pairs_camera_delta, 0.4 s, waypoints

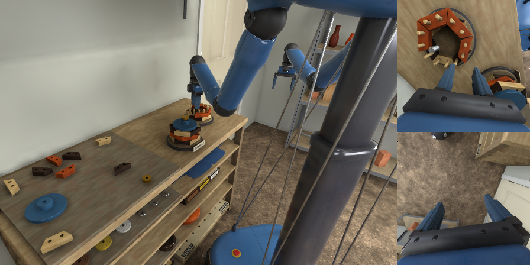R 512 -275 1422, -5 87 50, -96 -17 20, 94. L -18 -150 1253, -6 85 52, 31 51 -80, 42. Base. Camera 613, 5 -87 -49

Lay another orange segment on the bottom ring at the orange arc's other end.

R: position x=-1 y=+0 z=+0 rotation rx=+0.0 ry=+0.0 rz=+0.0 | L: position x=-134 y=+16 z=-91 rotation rx=+2.7 ry=-11.5 rz=-3.8 grip=+3 | base forward=+0 left=+0 turn_left=+0.0
